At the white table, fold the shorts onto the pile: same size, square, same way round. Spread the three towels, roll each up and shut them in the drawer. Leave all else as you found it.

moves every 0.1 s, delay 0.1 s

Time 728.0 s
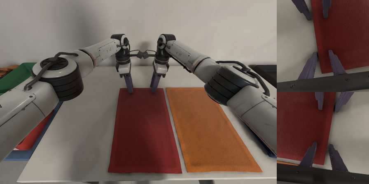C546 R521616364486599492499508600040e557549299 L490616364515599493501492400039e455543298 E500546

hold
R500501500 L500501500
R500502500 L501503500
L501503500
R499501500 L500503500
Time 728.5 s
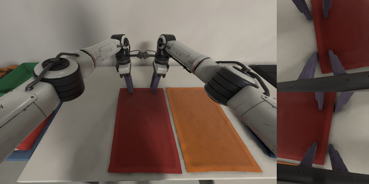C546 R521616364486599492499508600040e557549299 L490616364515599493501492400039e456543298 E500546

R499501500 L500503500
R500502500500500500493 L500503499500500500495
R500502498 L500504498
R500501497499500500487 L500503496499500500488
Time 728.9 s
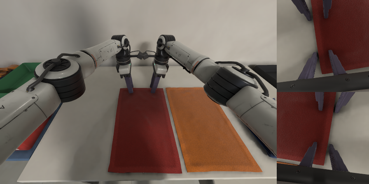C546 R521617364486599493499507600040e558550299 L490617364514599493501493400039e454543299 E500546

R500501496 L500503495498500500500
R500501495498500500480 L500503495498500500492
R501501496 L500503494498500500500
R500501497498500500493 L500503495498500500494
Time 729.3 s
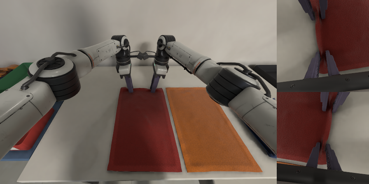C546 R521616362486599491499509600020e559550299 L490617363514599492501492400019e452543299 E500546

R500502496 L500503495497500500500
R500502496498500500495 L500503495497500500495
R500501496497500500500 L501503495497500500500
R500501497 L500503496
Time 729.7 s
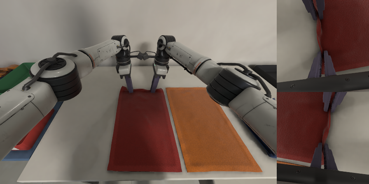C546 R521616361486598489499511599007e559550299 L490617361514598489501489401009e454543299 E500546

R500501498499500500500 L500503496
L500503498499500500500
hold
R500502500 L500502499
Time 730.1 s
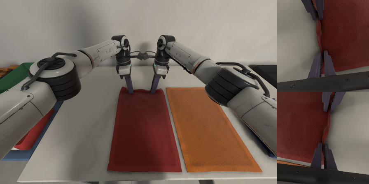C546 R521616360486598487499513599007e558550299 L490617360515598487501487401009e455544298 E500546

hold
hold
R500499501503500499500 L499500502503500501500
R500495500507500499500 L499496500507500501500
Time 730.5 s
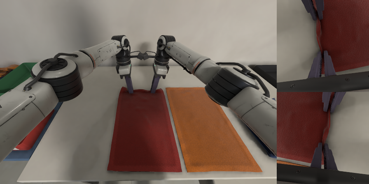C546 R521616360486598487499513599007e560550299 L490617360514598488501487401009e452543299 E500546

R500492499511500500495 L498492498511500500500
R501490498513500500500 L499490497513500500495
R500491497514500500500 L500490496514500500500
R500492496514500500500 L500492495514500500500
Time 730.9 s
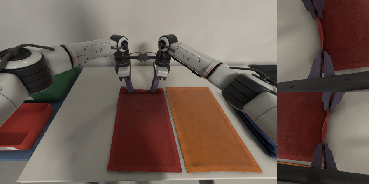C546 R521613360487599502499498600006e573554297 L490614360513599502501502400007e435537300 E500546

R500493494514499501500 L500493494513500500500
R500493493514499501500 L500494493513501500500
R500495493514500500500 L500495492514501500500
R499498492514500500500 L500498492514500500500
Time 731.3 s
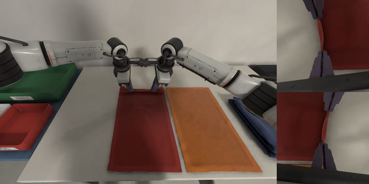C546 R521610357486596523499477597004e586557293 L490611357513597523501523403004e422531297 E500546

R500500492514500500500 L500500492514500500500
R500502492514500500500 L501502490513501500500e488499496
R500502492514500500500 L502503489513501500500e481534496
R500503492514499500500e509505492 L501504491514500500500e478567493
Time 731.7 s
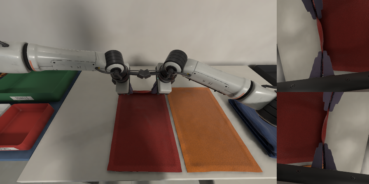C546 R521610354486589543499457590004e595560289 L490610353513590542500543410004e415528295 E500546

R499504492513499500500e512511489 L498504494515499500500e483571488
R500506491512500500500e510514488 L498505494514499500500e490558487
R500506493510500500500 L499505494511500500500e495543487
R500505495508500500500 L499505496507500500500e498529490
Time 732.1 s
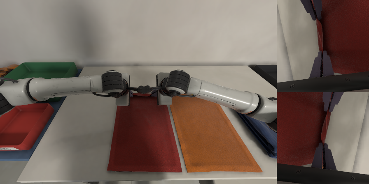C546 R521612350486578561499439579004e601566283 L490612349514578561500561421004e408559289 E500546

L499503498504500500500e500514495
Le500505498
hold
R500500500
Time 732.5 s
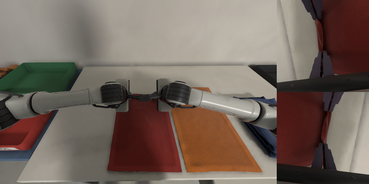C546 R521613349486575564499435576004e602567282 L490613348514575565500565424004e407563288 E500546

L500501500
R500500500501500500500
hold
hold
R500499500500500500510 L500499501501499500510
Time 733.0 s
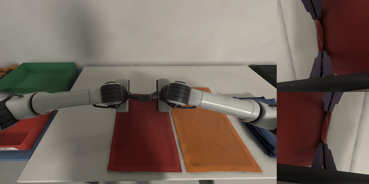C546 R521613349486575565499435576004e602567282 L490613348514575564500565424004e407563288 E500546

R500498501501499501516 L500498502501499500516e503506499
R500498502501499501500 L500497503
R501498502499500500500 L500498502499500500500
R500498502 L500497502
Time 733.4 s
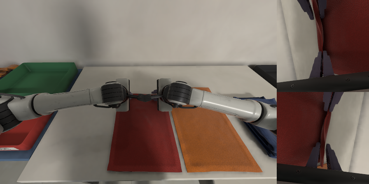C546 R521613349485575565499434575020e602567281 L490613349513575565501565424004e408564288 E500546

R500499501499500500500 L500498501499500500500
R501499495498500501500 L499499495497500500500
R503498490496499501503 L498499490496501500503
R502497487493499501500 L497497487493501499500
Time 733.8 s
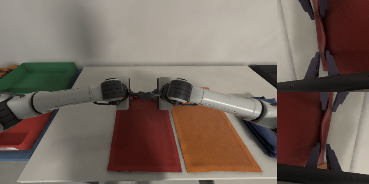C546 R521612348485577562499437577020e603566281 L490612348513577562501563422023e407563288 E500546

R502495487490500500505 L498495487490500499503
R502490489488500500500 L499490489488500499500
R501486492486500500508 L500486492487500500503
R500487496486500500500 L500486496486500500500
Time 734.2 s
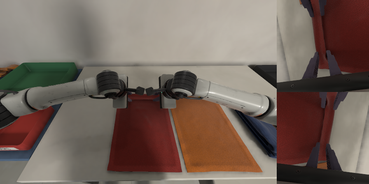C546 R522609343484584552499447585020e603563283 L489609343515584552501552415026e407561288 E500546

R499489501486500500511 L500489501486500500503
R500491506486500500500 L500491506486500500500
R500492509486500500508 L501492509486500500500
R500494511486500500500 L500495511486500500500
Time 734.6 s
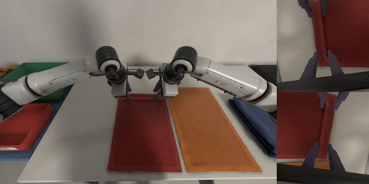C546 R522604343484593533499466594031e598558287 L489604343515593533501533406032e411556292 E500546

R500497511486500500500 L499497511486500500504
R500501511486500499500 L500502511486500500500
R500505510487500499500 L500504510487500500500
R500506509490500500500 L500506508490499500500
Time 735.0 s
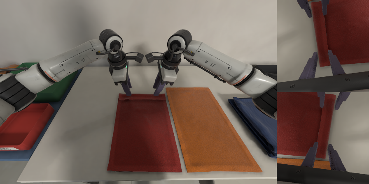C546 R522603349484598509499490600034e586553294 L489603348515598509501509400036e423552296 E500546

R500506506493500500503 L500506506493499500500
R500503503496500500500 L499504503496500500500
hold
hold
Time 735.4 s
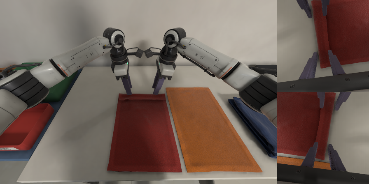C546 R522605351484599499498501600037e582553296 L489605350515599499501499400036e427551297 E500546

hold
hold
hold
R500504501498500499497 L500504501498500501500
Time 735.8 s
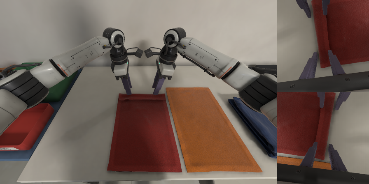C546 R522605351484599500498500600037e582553296 L489605350515599500501500400036e427551297 E500546

R501509502496500497500 L500508502496500502500
R501513502494501496500 L500512503494500503500
R500515502493501496500 L500514502493500503500
R500516502494500497500 L501515501494500502500
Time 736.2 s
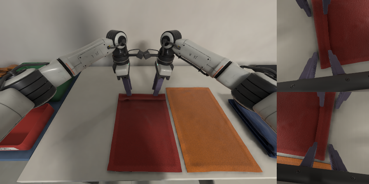C546 R522609351488599493499507600035e577552297 L489609351512599493501493400036e432551298 E500546

R500515501496500499500 L500516501496500501500
R500513500498500500500 L500513501498500500500
R500510500499500500500 L500509501499500500500
L500505500
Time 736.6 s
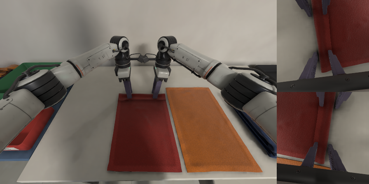C546 R522615352490599487499513599034e571553298 L489615352511599487501487401036e438552298 E500546

hold
hold
hold
R500501501500500500495 L499500500499500500493
R500501501500500500489 L499500500499500500488
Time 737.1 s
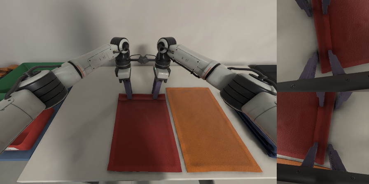C546 R522616352490599487499513599034e570554298 L489616352511599487501487401036e439552298 E500546

R500500501 L500500501500500500500
R500500501501500500493 L500500501502500500493
R500501501502500500500 L500500501
R500501501502500500495 L500500501502500500495
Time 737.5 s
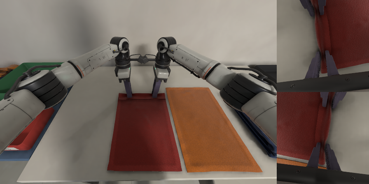C546 R522616352490599488499512599017e570553298 L489616352511599488501488401017e439552299 E500546

R500500502502500500500 L500500502502500500500
R500501501502500500494 L500501502502500500494
R500501501502500500494 L500501501502500500494
R500502502 L500502502
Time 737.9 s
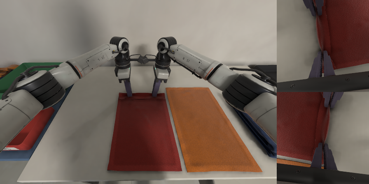C546 R522615353490599491499509600006e572554298 L489615353511599491501490400006e437552299 E500546

R500502502501500500500 L499502502501500500500
R500502502502500500500 L500502502502500500500
L500502502502500501490
R501502501
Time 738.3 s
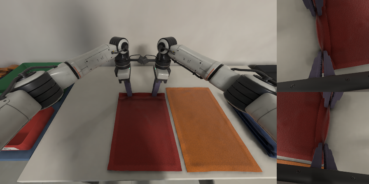C546 R522615353490599493499507600006e573554298 L489615353511599493501493400006e436552299 E500546

hold
hold
hold
R500499503503500501500 L499500503503500499500
R500496505506500502500 L499497505505500499500
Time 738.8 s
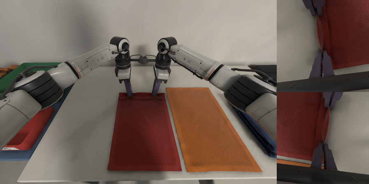C546 R522615353490599493499507600006e573554298 L489615353510599494501493400004e436552298 E500546

R500494507508500502500 L499494507507499499500
R501492509509500501500 L499492509509499499500
R500491511509500501500 L499491510510500499500
R500491512508500500500 L500492511509500499500
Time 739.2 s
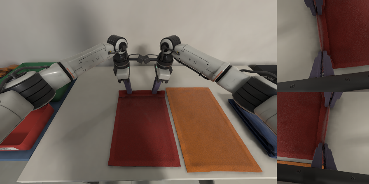C546 R522612356487599506499494600005e579554296 L488612356512599505501505400004e430552298 E500546

R500492512508500500500 L500492513508500500500
R500493512508500500500 L500493513508500500500
R500494513507500500500 L500494513508500500500
R500495513507500500500 L500495513507500500500
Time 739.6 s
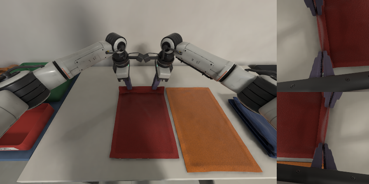C546 R522609363487598518499482598005e581553296 L488609362512598518501518402004e427552297 E500546

R500496513507500500500 L499496514507500500500
R501497514507500500500 L500497514507500500500
R500498514506500500500 L500498514507500500500
R500498513506500500500 L499498513506500501500
